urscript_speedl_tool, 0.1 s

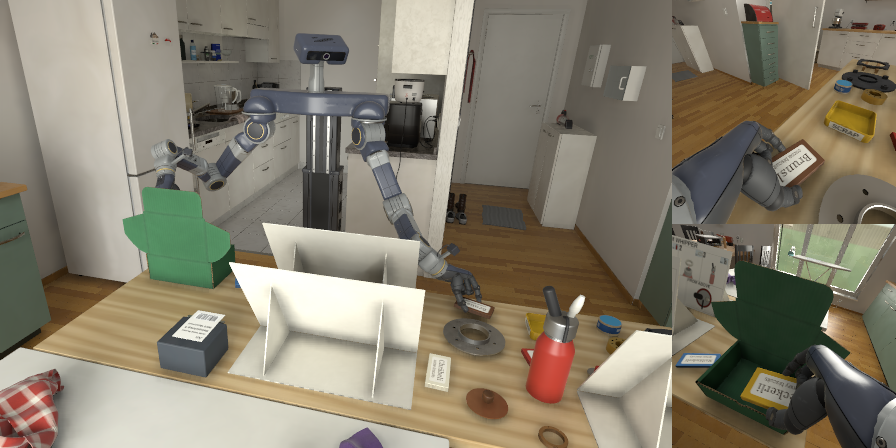R -509 500 1338, 42 91 -8, -21 0 -98, 33, tips 16 14 124, 14 78 125, 6 45 62, -10 43 56, -22 41 51. L 419 662 1083, 39 80 -46, -77 0 -64, 36, tips 16 -11 124, 15 -79 125, 6 -45 63, -10 -42 56, -22 -42 51. Base. Camera 687, 1 36 93, 100 -3 0

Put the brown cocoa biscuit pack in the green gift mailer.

speedl(in_tool([0.109, 0.117, 0.159, -0.05, -0.03, 0.09]), a=5) # right
rq_move(209) # right
set_thumb([0.000, 0.000, 0.000]) # right
set_index([0.000, 0.000, 0.000]) # right
set_middle([0.000, 0.000, 0.000]) # right
set_ring([0.000, 0.000, 0.000]) # right
set_little([0.000, 0.000, 0.000]) # right
speedl(in_tool([0.076, 0.000, -0.095, 0.00, 0.00, 0.00]), a=5) # left
rq_move(200) # left
set_thumb([0.000, 0.000, 0.000]) # left
set_index([0.000, 0.000, 0.000]) # left
set_middle([0.000, 0.000, 0.000]) # left
set_ring([0.000, 0.000, 0.000]) # left
set_little([0.000, 0.000, 0.000]) # left
set_base([0.000, 0.000, 0.00])
